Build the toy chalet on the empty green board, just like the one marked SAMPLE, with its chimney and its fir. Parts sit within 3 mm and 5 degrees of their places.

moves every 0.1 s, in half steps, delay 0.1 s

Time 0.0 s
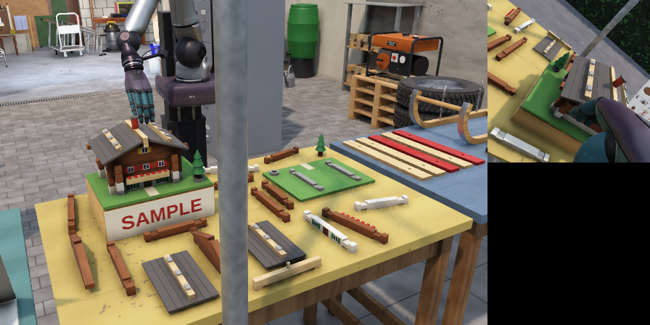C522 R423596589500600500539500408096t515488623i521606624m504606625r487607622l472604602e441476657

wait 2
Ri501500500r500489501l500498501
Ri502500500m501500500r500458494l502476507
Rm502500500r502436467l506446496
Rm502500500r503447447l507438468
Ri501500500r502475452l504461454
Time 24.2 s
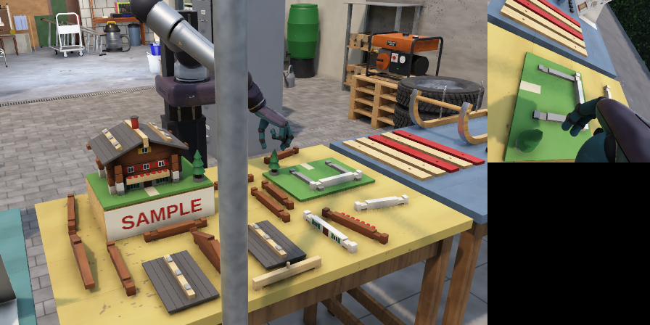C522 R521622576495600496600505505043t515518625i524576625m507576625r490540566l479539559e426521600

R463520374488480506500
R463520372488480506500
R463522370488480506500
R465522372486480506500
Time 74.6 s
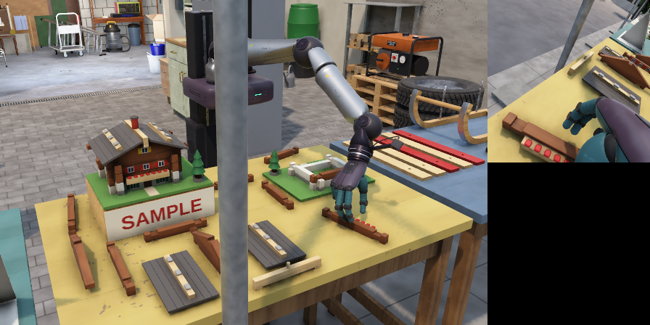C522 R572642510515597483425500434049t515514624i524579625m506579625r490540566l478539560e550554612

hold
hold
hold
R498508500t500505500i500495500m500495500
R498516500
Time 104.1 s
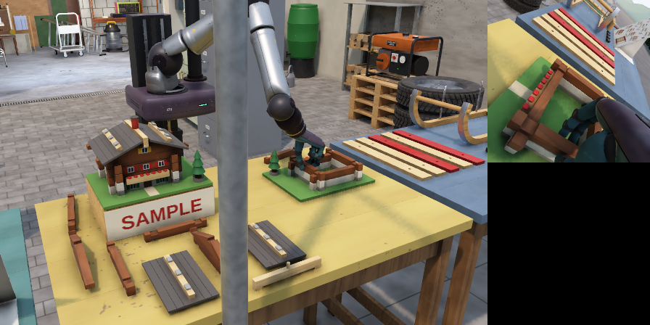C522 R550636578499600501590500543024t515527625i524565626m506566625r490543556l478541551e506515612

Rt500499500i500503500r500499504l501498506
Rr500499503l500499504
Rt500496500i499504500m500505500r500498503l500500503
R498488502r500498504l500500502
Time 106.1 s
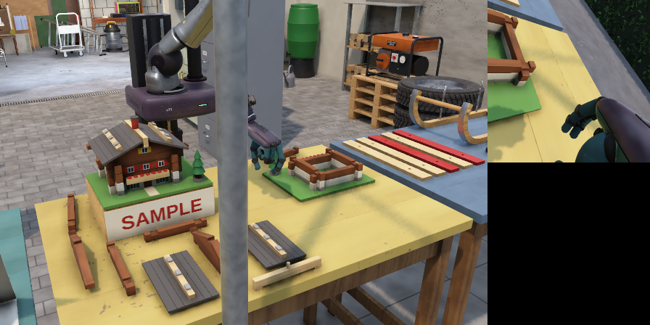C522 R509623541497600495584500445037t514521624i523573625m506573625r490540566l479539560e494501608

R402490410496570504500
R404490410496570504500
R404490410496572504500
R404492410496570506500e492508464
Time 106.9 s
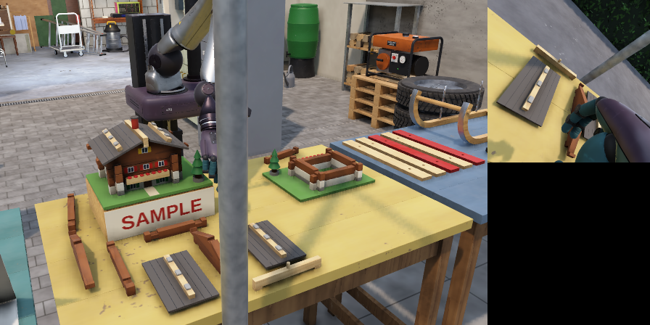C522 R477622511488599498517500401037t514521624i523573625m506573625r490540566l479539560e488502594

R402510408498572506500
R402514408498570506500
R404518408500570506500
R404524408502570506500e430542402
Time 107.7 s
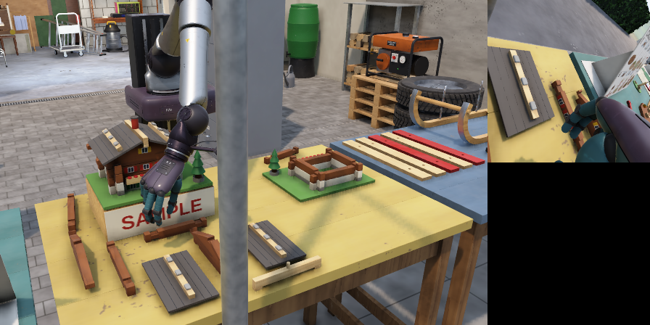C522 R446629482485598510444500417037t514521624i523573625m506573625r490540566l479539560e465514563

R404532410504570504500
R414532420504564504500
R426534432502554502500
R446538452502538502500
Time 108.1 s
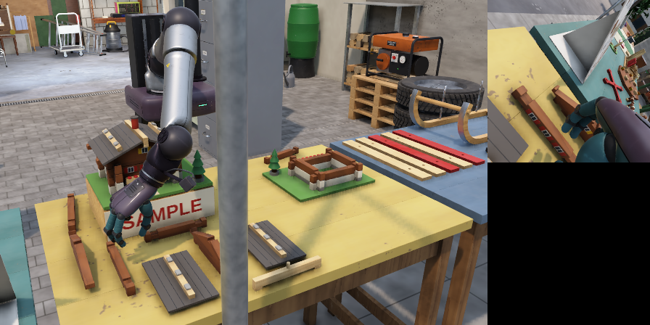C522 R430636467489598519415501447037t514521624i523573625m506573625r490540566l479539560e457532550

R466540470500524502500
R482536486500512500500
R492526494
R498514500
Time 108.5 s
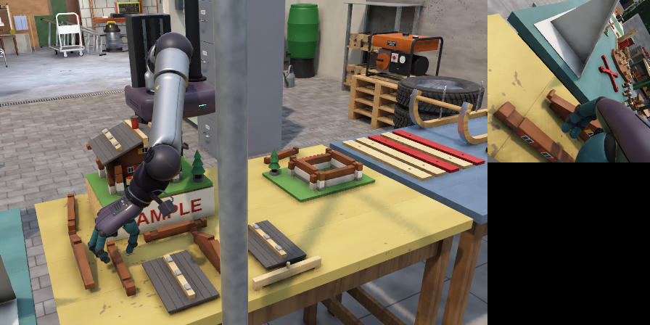C522 R427641465490598520412501453037t514521624i523573625m506573625r490540566l479539560e453543546

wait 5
R500498502
hold
hold
R500508502500502502500t501504501i500495500m500495500
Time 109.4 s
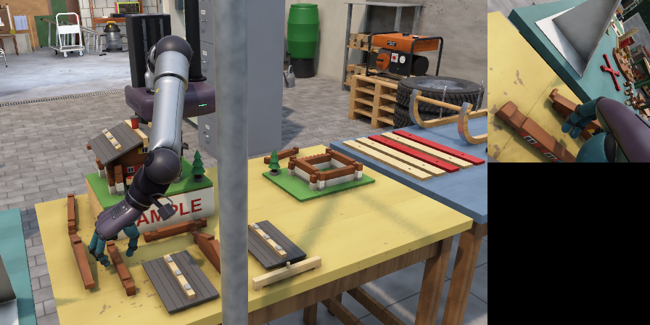C522 R427642465490598520412501453037t514521624i523573625m506573625r490540566l479539560e454544546

R502516502
R502524502m500495500
R500526502t500505500i500495500m500495500
R500522502t500505500i500495500m500495500
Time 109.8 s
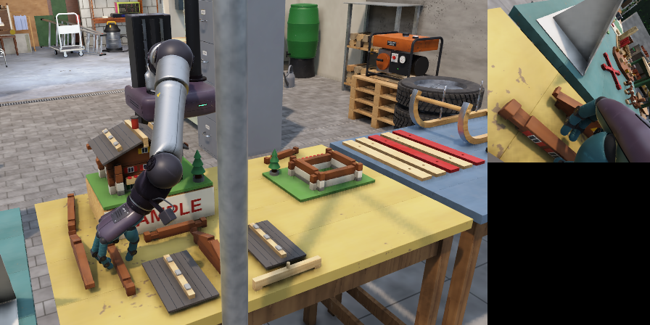C522 R428646465490597520411500454025t515526625i523566625m506566625r490540566l479539560e454548545

R498514502t500506500m500495500
R500508502t500505500i500495500m500495500
Rt500505500i500495500m500495500
Rt500506500i500495500m500495500
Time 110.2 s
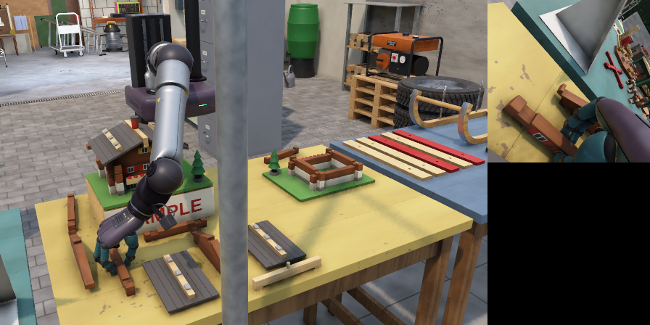C522 R428648464490597520411500454016t515531625i523561626m506561626r490540566l479539560e454549545

Rt500505498i500498499m500498499
Rt501513496i499495498m500495497r500500498l500501498
Rt502521492i499491496m500491495r500500497l501500497
Rt502523491i498489496m500489495
Rr500500497l501501497
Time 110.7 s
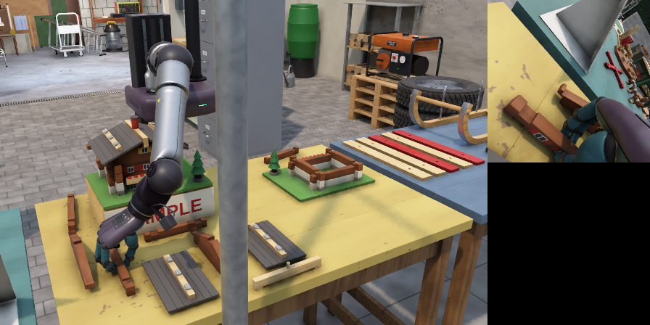C522 R428648464490597520411500454013t515532624i524561625m506561625r490540564l479539558e454549545

R498494502t502522492r500500497l501501497
R498484502m499489495
R502468504i499489496r500500497l500500498
R506450506500498500500
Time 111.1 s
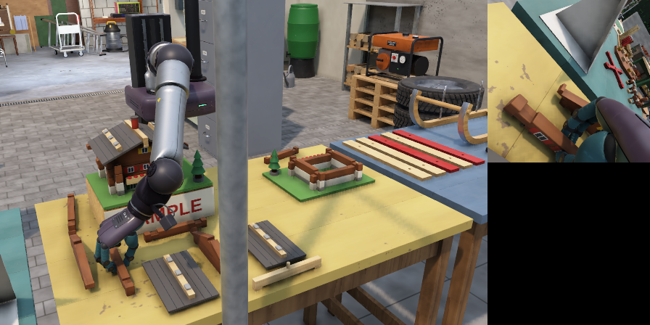C522 R427647464490597520411500454013t515533624i523561625m507561625r490540561l479540554e454548545

R522438514500494500500r500501497l500500498
R544438526500488500500
R570444540500482500500e538422534
R592448552500476500500r499501498l500501499e548418544
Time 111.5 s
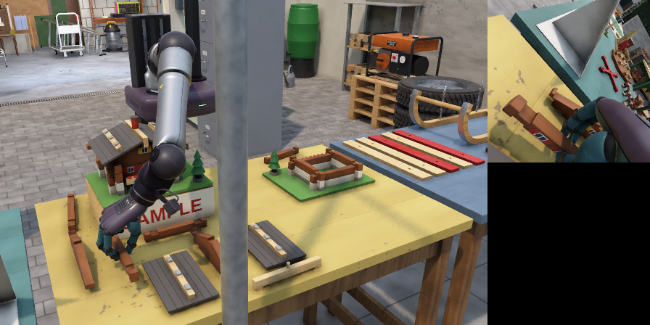C522 R434636468489597519414500449013t515533624i524560625m507561625r491541558l479540552e458537549

R608450561500472500500e554418552
R616452567500470500500
R616454573500470500500
R614454575500470500500t503522492r500502499l500501499
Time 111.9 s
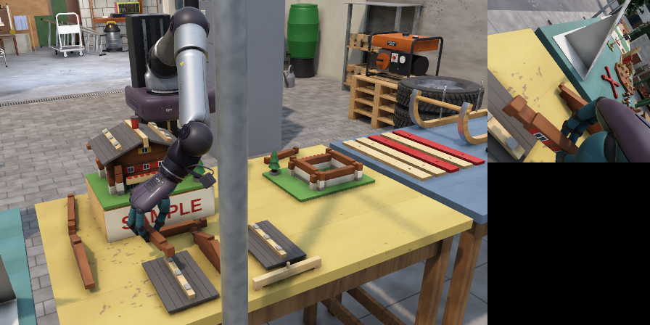C522 R452629478485598517424500435013t515533624i524560625m507561625r490542556l478541552e468523558

R612454577502468500500
R610454579502468500500
R608456581502468500500
R608460585500468500500e528444570
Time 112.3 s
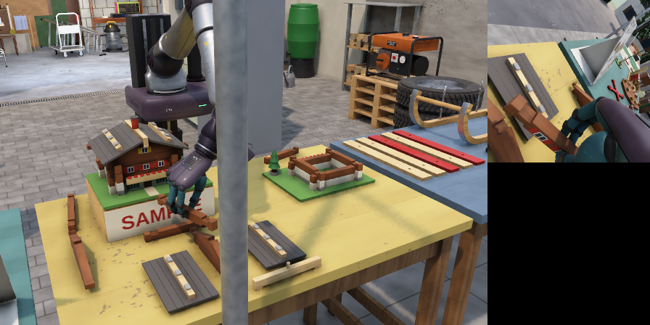C522 R469622488483597514435500424013t516533624i524560625m507561625r490543556l478542551e476512570

R606464588500468500500
R606472592500468500500
R602480594500468500500
R602488596500466498500
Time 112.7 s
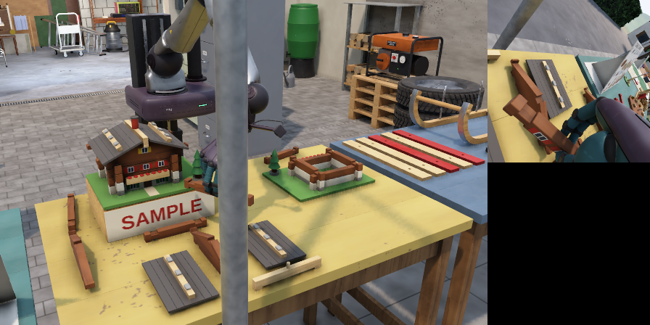C522 R489616504480597510452499412013t516533624i524560625m507561625r490543556l478542551e481504582

R600494598502466498500
R596500600502466500500
R594504602502466500500
R592508604500466500500e524490554
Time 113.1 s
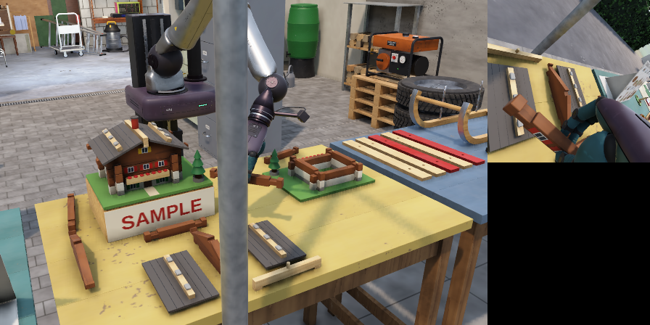C522 R506616520478597507471500404013t516533624i524560625m507561625r490543556l478542551e486501593

R588508606500468500500e522492552
R587510608500468500500e524494552
R585510612500466500500e524496554
R583512614500466498500
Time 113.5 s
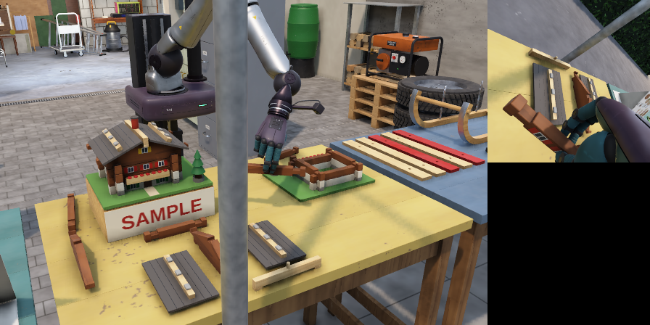C522 R520618535478597503487500401013t516533624i524560625m507561625r490543556l478542551e490499602

R581512616500466498500
R579512618500468498500
R575510620500468500500
R573510622500466500500
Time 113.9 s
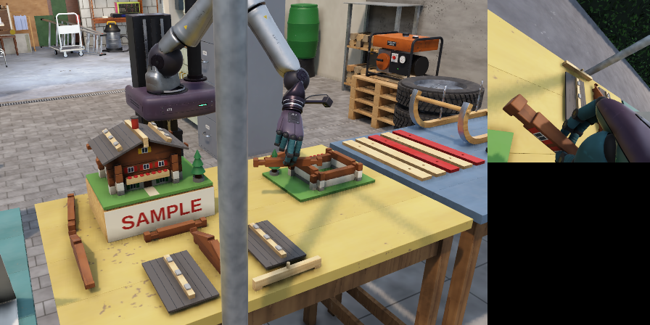C522 R536620557478598498508499400013t516533624i524560625m507561625r490543556l478542551e494499611

R569510624500466500500
R567512626502466500500
R565512626500468500500e518512546
R563512626500468500500
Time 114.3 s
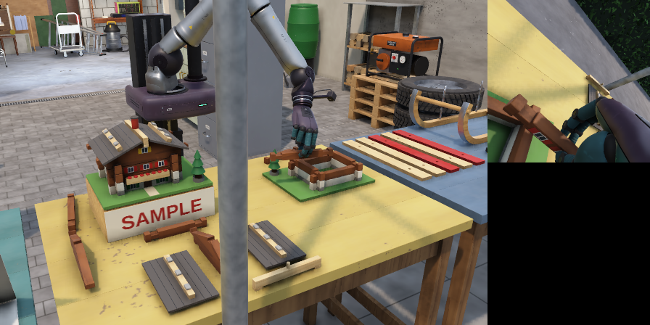C522 R548622577478597493528500404013t516533624i524560625m507561625r490543556l478542551e497501620

R557510622500470500500
R549510610500472498500
R536512588502478498500
R522516560502484500500
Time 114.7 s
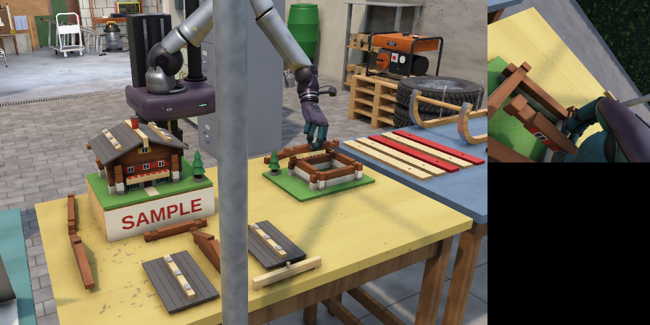C522 R557624595480597490543499410013t516533624i524560625m507561625r490543556l478542551e499503627

R512518534
R504518516500496500500
R500514506
R498508502
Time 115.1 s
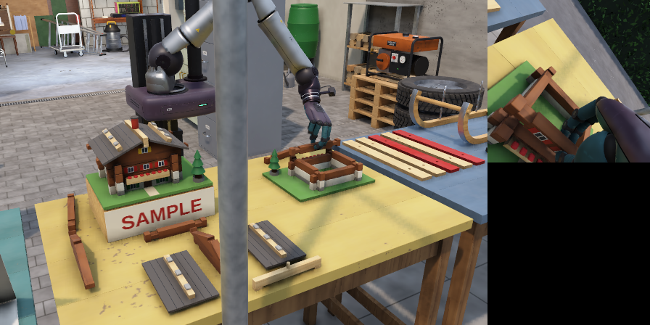C522 R559627599480597490546500411013t516533624i524560625m507561625r490543556l478542551e501505629

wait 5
R496498500
hold
hold
R496498500
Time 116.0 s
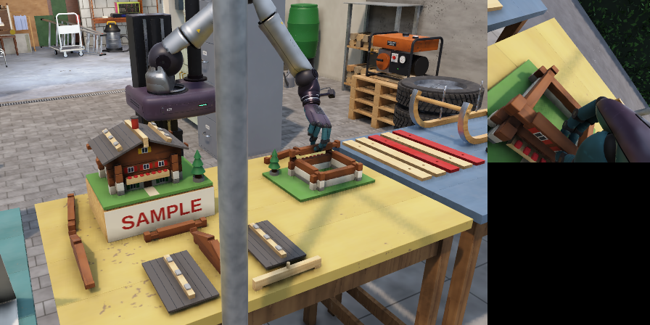C522 R559628599480597490546500411013t516533624i524560625m507561625r490543556l478542551e502505629

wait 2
R496502500
R494506502
R494512502500498500500
R496514502
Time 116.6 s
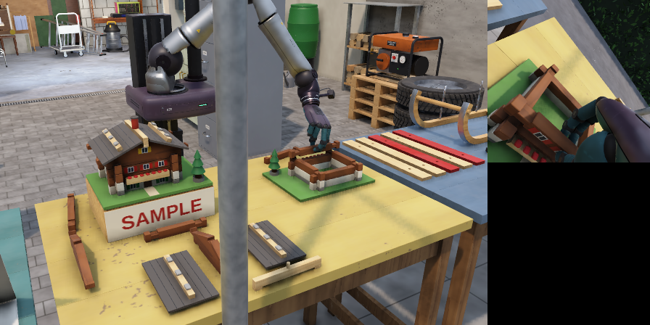C522 R559629599480597489547500412013t516533624i524560625m507561625r490543556l478542551e502506630

R498516502
R498514500
R498512500
R496508500
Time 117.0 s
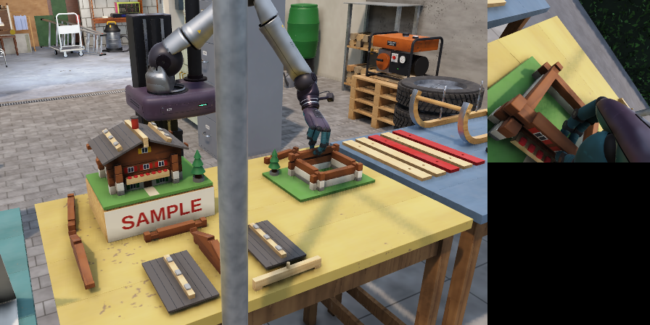C522 R559632599480597489547500412013t516533624i524560625m507561625r490543556l478542551e503507630

hold
R496502500
hold
hold
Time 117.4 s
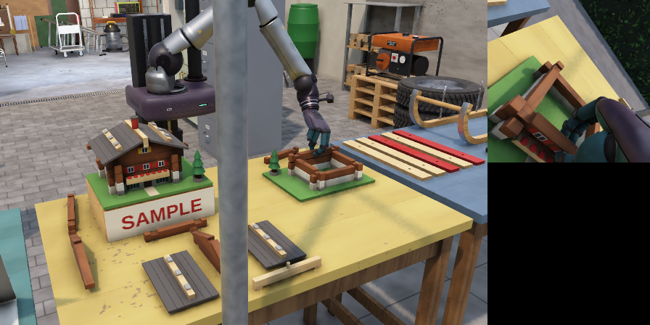C522 R559633599480597489547500412013t516533624i524560625m507560625r490543556l478542551e504508630

R498500500
hold
R498498500502500498500
R496498500504500496500
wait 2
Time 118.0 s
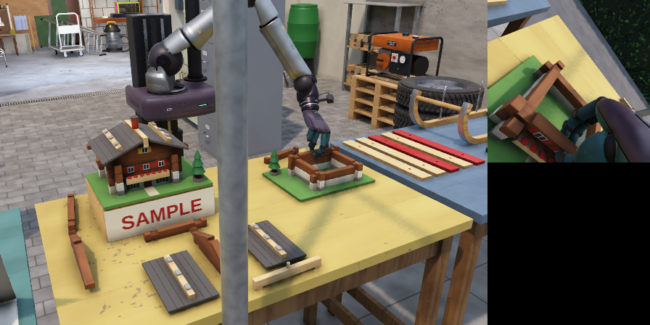C522 R559633599481598491547501412013t516533624i524560625m507560625r490543556l478542551e503508630

hold
hold
R498500502t502511497i499494498m499494498
Rt500501500i500499500m500499500
Rt500498500i500502500m500502500
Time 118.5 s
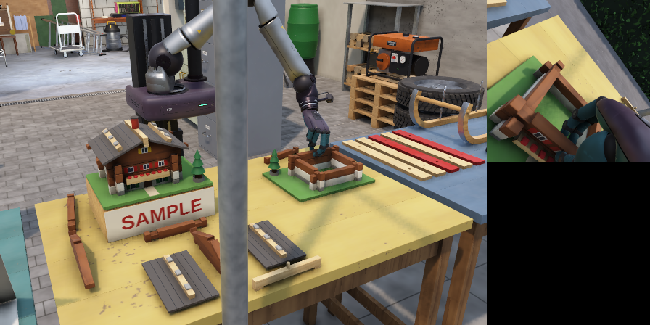C522 R559633599482598491547501412013t516532624i524560625m506561625r490543556l478542551e503508630

Rt500496500i500504500m500504500
Rt500495500i500507500m500507500r500499502l500499501
R498500500t500495500i500506500m500506500r500496504l501497503
Rr500499505l500499504
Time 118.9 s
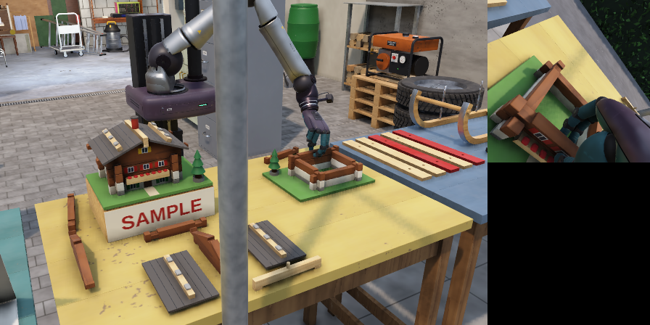C522 R559633600482598491547501412025t516527625i524567625m506567625r490542557l478541552e503508630

Rt499499500i500501500m500501500r500499503l500499503
R498494500t499492500i500508500m500508500r500500506l501499506
R496484500
R496466500r500499505
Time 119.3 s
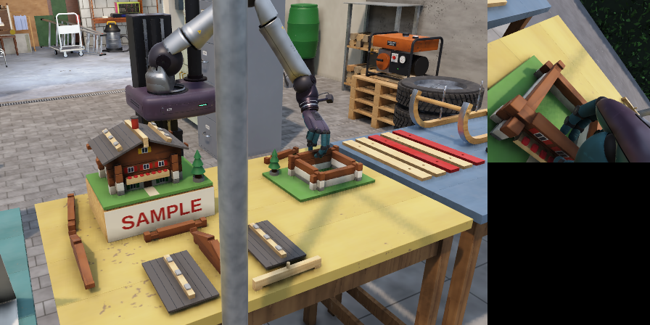C522 R559633599482598491547501412034t515522625i524572625m507572625r490541563l479539557e503507630

R496444500r500500502
R488432498
R474432492500496500500
R450440480500490500500
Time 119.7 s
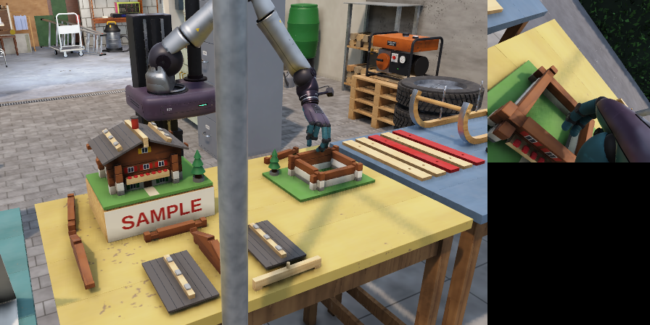C522 R557623599482598491548501412043t514518625i524576625m507576625r490540566l479539559e497501629

R426446466500484500500e432438482
R402448456498478500500
R386448449498476502500
R378450445500474502500
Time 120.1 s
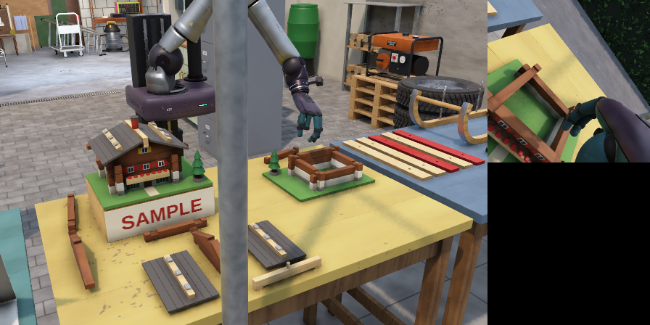C522 R546615593483598489555500417043t514518625i524576625m507576625r490540566l479539559e485490627

R374452445500472502500
R374452443500472500500
R372452445500472500500
R372452445500474500500
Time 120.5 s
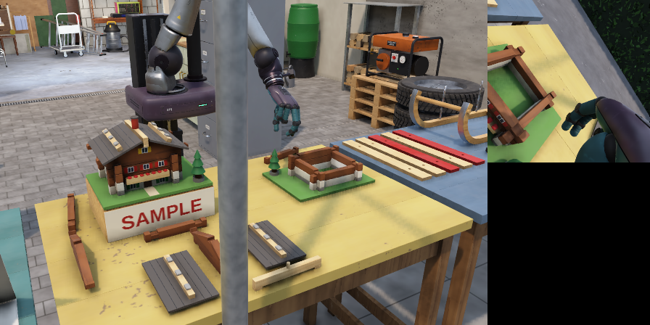C522 R526607584485598486568500427043t514518625i524576625m507576625r490540566l479539559e466480625

R372454445500474502500
R372454445500474502500
R372454443500472500500
R388460451500476500500
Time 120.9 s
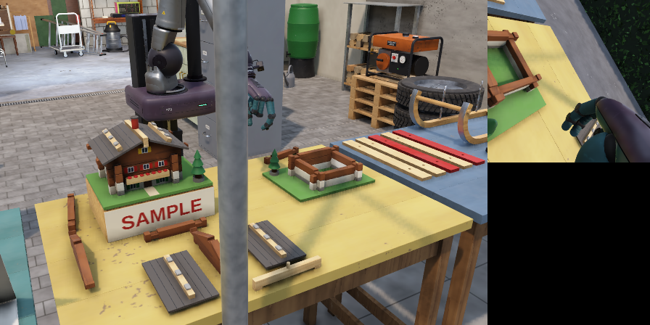C522 R505599575487598483579500438043t514518625i524576625m507576625r490540566l479539559e444474626

R414470464500482500500
R438480476498488502500
R456486482498490502500
R462488482500492500500
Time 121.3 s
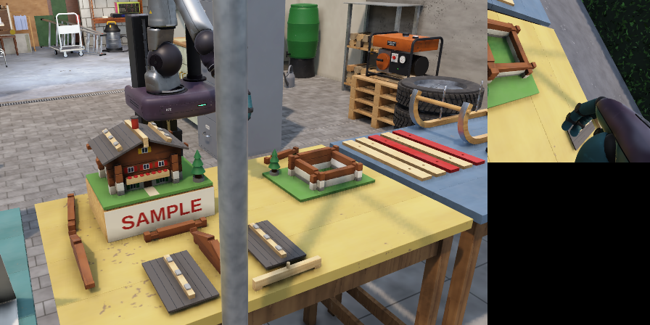C522 R491594569488598482585500447043t514518625i524576625m507576625r490540566l479539559e433474630

R464488482500492500500e470500506
R462488482500492500500
R446480474500488500500
R416470460500482500500
